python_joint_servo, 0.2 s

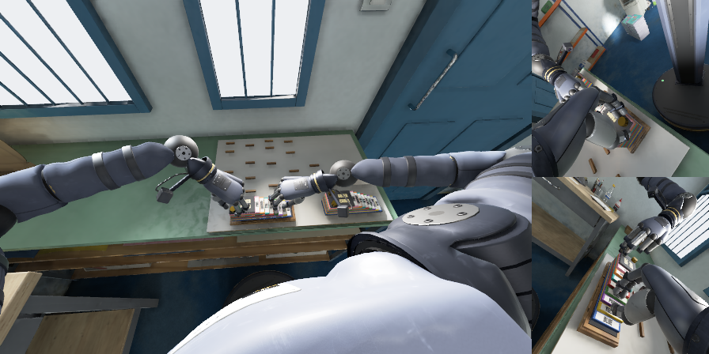R joints 27 81 -65 129 109 -19 -60, 336 -173 63, 12 32 -94, 31 89 34, 15, tips 15 32 124, 24 62 125, 6 62 125, -10 40 66, -21 39 59. L joints 83 23 -99 102 114 -61 -65, 369 -23 102, 1 1 -100, 69 73 1, 26, tips 14 -27 125, 24 -67 125, 6 -68 125, -10 -41 60, -22 -40 54. Torso joints 696. Base. Head -23 55. Camera 115 -29 597, 53 -22 -82, -39 -92 0
right.servo_j([0.477, 1.408, -1.137, 2.254, 1.909, -0.331, -1.052])
right.gripper.move(0.015)
right.move_thumb(0.015, 0.032, 0.124)
right.move_index(0.024, 0.062, 0.125)
right.move_middle(0.006, 0.062, 0.125)
right.move_ring(-0.010, 0.040, 0.066)
right.move_little(-0.021, 0.039, 0.059)
left.servo_j([1.444, 0.408, -1.721, 1.779, 1.991, -1.069, -1.134])
left.gripper.move(0.026)
left.move_thumb(0.014, -0.027, 0.125)
left.move_index(0.024, -0.067, 0.125)
left.move_middle(0.006, -0.068, 0.125)
left.move_ring(-0.010, -0.041, 0.060)
left.move_little(-0.022, -0.040, 0.054)
torso.move(0.696)
base.move(0.000, 0.000, 0.000)
head.move(-0.399, 0.958)

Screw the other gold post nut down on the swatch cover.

right.servo_j([0.482, 1.394, -1.146, 2.243, 1.883, -0.339, -1.028])
right.gripper.move(0.018)
right.move_thumb(0.015, 0.031, 0.125)
right.move_index(0.024, 0.062, 0.126)
right.move_middle(0.007, 0.068, 0.128)
left.servo_j([1.485, 0.505, -1.788, 1.936, 1.790, -0.808, -0.672])
left.move_thumb(0.014, -0.026, 0.125)
left.move_middle(0.006, -0.067, 0.125)
left.move_ring(-0.010, -0.041, 0.063)
left.move_little(-0.021, -0.040, 0.057)
torso.move(0.697)
